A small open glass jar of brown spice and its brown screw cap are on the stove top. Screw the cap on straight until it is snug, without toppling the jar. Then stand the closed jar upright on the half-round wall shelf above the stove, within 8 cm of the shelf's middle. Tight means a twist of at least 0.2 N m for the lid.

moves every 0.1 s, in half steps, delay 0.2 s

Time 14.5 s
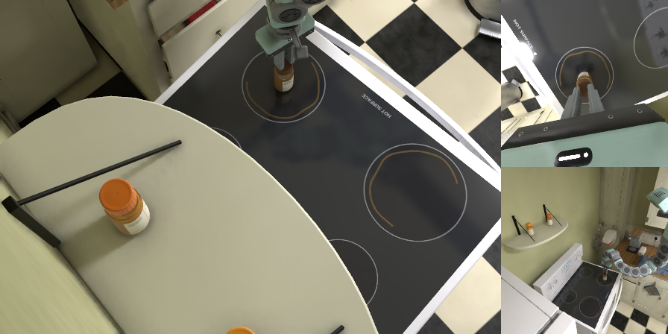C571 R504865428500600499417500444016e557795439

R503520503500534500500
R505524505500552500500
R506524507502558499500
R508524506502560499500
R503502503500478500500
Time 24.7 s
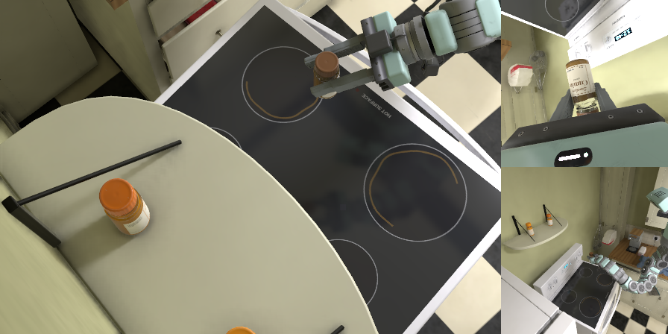C571 R513786381410540485517500401042e617784423

hold
B505500500
B516500500
B532500500
B545500500
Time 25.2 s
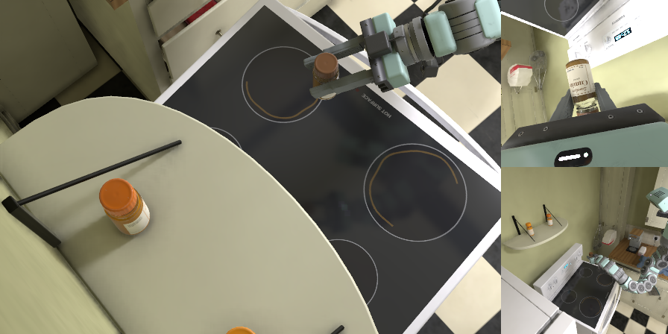C571 R512786380410540485517500401042e616784423

B553500500
B555500500
B551500500
B542500500
B529500500
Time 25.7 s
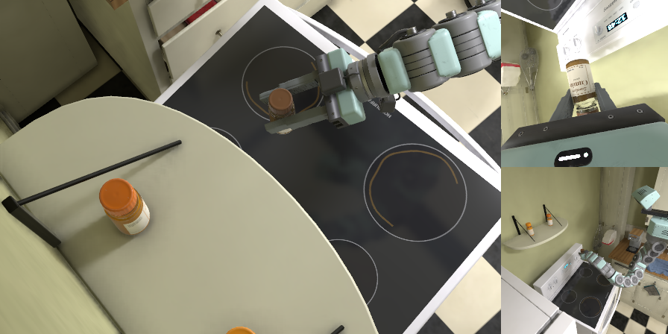C571 R490786362410540485517500401042e594784404

B514500500
hold
hold
hold
hold
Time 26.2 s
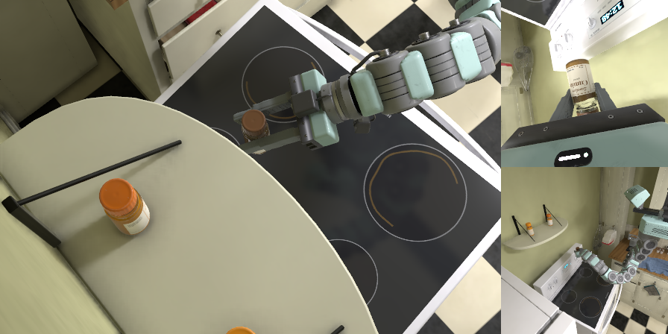C571 R484786357410540485517500401042e587784398

hold
R506478490500496500500
R511452480500492500500
R515432471500488500500
R518424466500486500500
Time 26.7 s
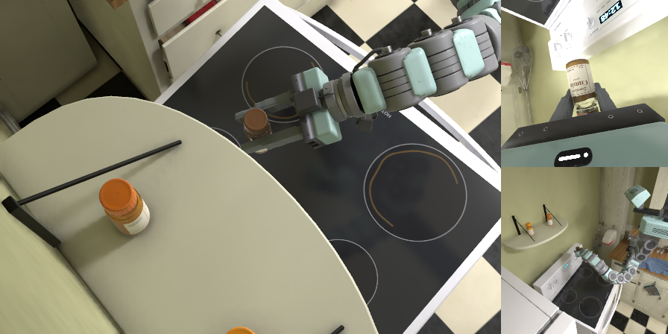C571 R485783356410540483519500402042e588783398

R523408461500484500500
R526396458500482500500
R530388457500482500500
R530382457500480500500e490434461
R530378459498480501500e486430464
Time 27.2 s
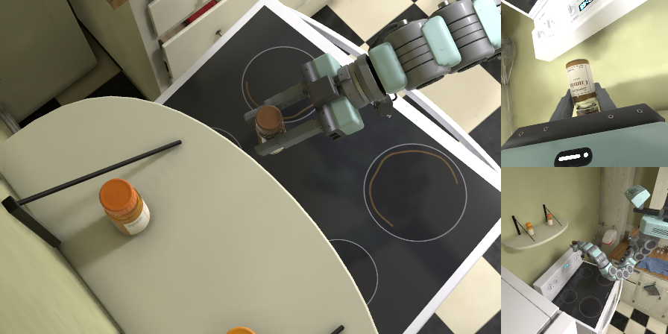C571 R491760346414541470532500405042e590766393

R531378461499480502500e485420469
R530380459499480502500e483416476
R528376459499480502500
R525378456499478502500
R519382447497478503500
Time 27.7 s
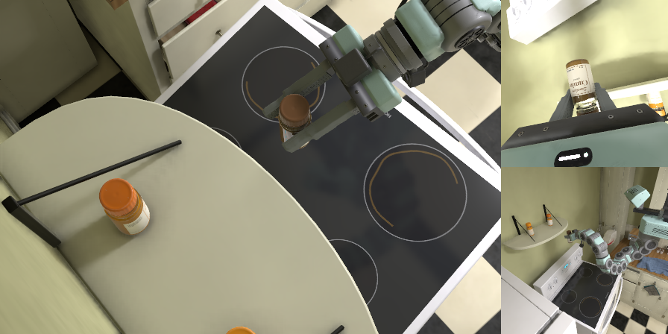C571 R499728335420540455549500413042e587745385

R500396430495478504500
R476414413497480505500
R449448402497482503500
R433478398498484501500
R424500404498486501500
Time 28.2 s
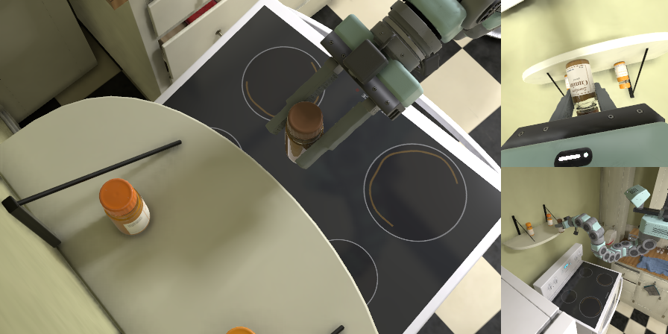C571 R499701317427537442563501422042e571725380

R426512412496488501500
R436518424
R443516437498494501500
R455514448498494501500
R464512460498494501500
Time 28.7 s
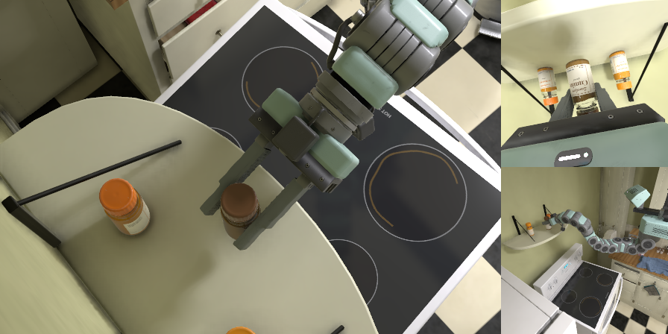C571 R482702295432536436569501427042e543719375

R479506477
hold
hold
hold
hold
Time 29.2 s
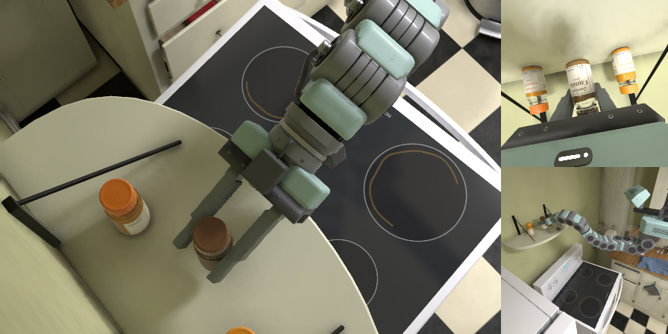C571 R476703288434535434571501430042e535717374

R500512500
R500522500
R500524500
R498520501
R500518500
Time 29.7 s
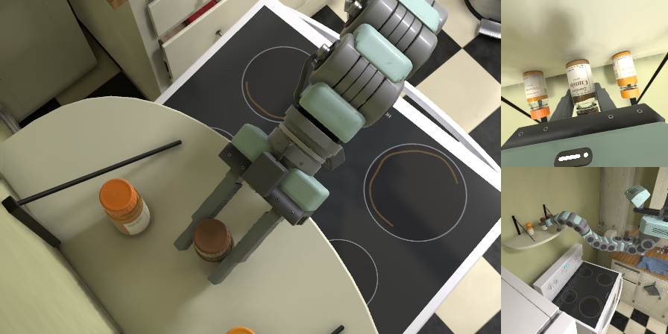C571 R476706288434535434571500430042e535719374

R500516500
hold
hold
R500506500500500500524
hold
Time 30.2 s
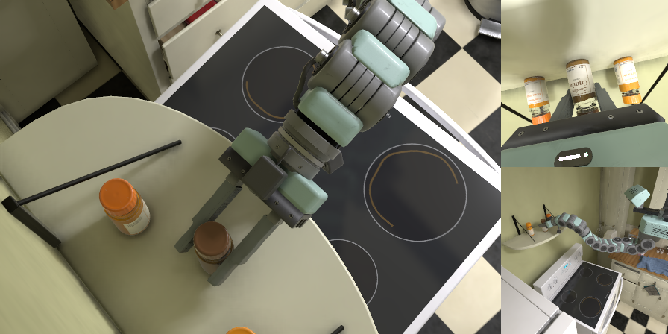C571 R476709288434535434571500430042e536723374

hold
hold
hold
R499502498500500500500
hold
R502498499
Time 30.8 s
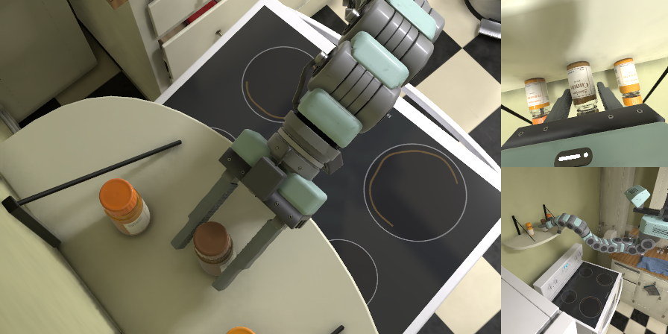C571 R476710288434535434571500430064e535723373

R511498509
R526496526
R543492542
R552488554
R559488563
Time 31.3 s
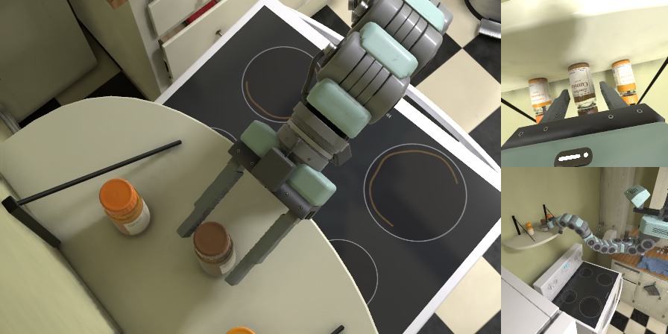C571 R479709291434535433571500430066e538725374

R561488571
R560486575
R557486574
R551488567
R543490561
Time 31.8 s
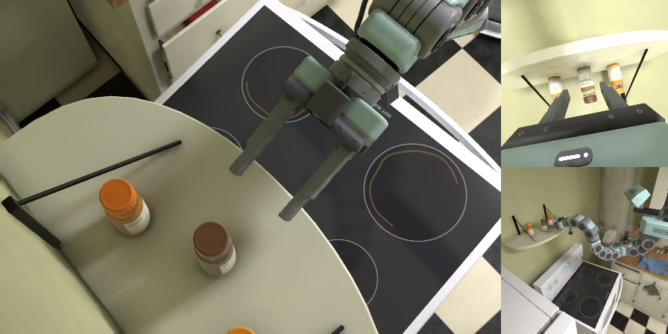C571 R494706309435535433572500430066e556729378

R530492544
R516496521
hold
hold
hold
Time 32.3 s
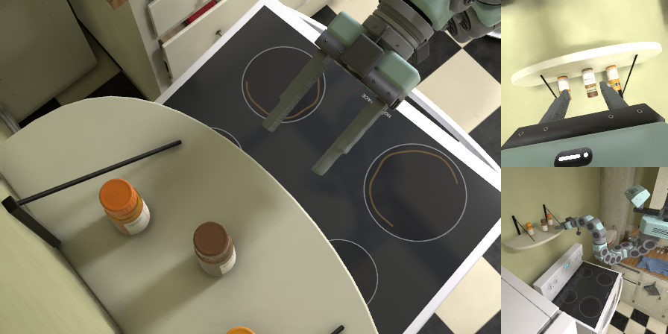C571 R502704320434535433571500430066e572727382

hold
hold
R500496500
hold
hold
hold
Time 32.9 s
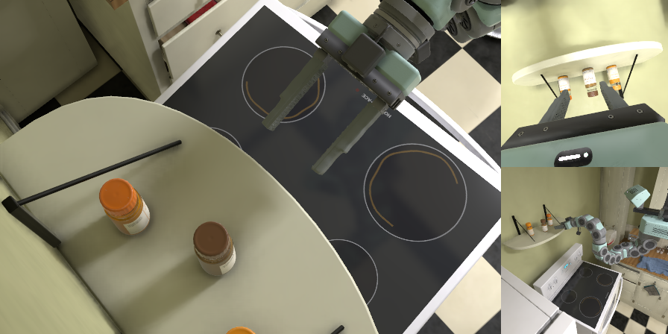C571 R502704320434535434571500430066e572727382

hold
hold
hold
hold
hold
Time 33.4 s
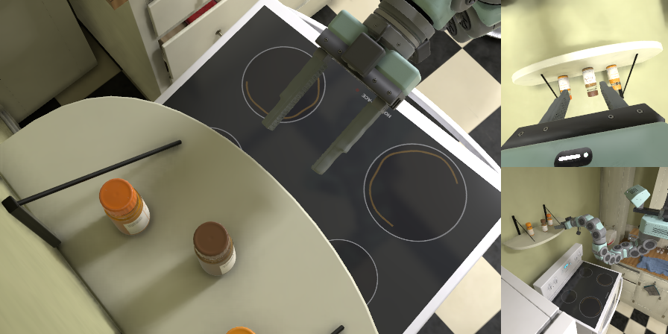C571 R502704320434535434571500430066e571727382

hold
hold
hold
hold
hold
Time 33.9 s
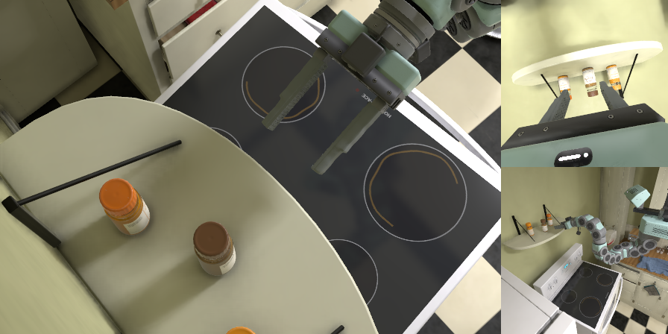C571 R502704320434535434571500430066e571727382

done
